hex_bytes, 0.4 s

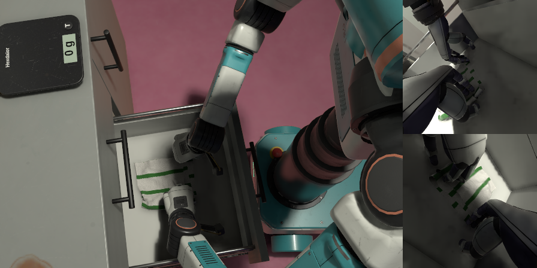R -10 1126 326, 35 90 27, -90 40 -16, 36, tips 15 22 122, 21 72 123, 4 73 123, -12 73 120, -28 76 107. L -42 1134 181, -2 100 0, 15 0 -99, 27, tips 15 -26 122, 21 -68 123, 4 -69 123, -13 -69 119, -27 -72 107. Camera 1497, 0 95 32, 100 0 0

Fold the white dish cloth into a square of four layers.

8057FC8017FF7FF7FD96F8008008007F480D8058008008008008008008008008007FF84480280580187CB69800800800800800800800800800800800800800800800
